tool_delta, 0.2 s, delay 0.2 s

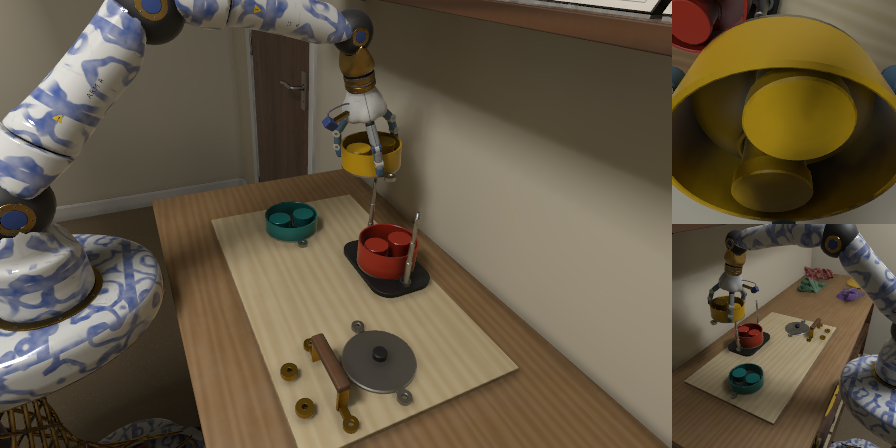R 93 345 826, 24 96 18, -20 -13 97, 125, tips 0 -71 147, 61 34 147, -61 35 147. Base. Camera 589, 3 54 84, 100 -5 0

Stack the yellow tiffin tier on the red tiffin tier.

R476408496501503500485t500516502i476487502m519487503
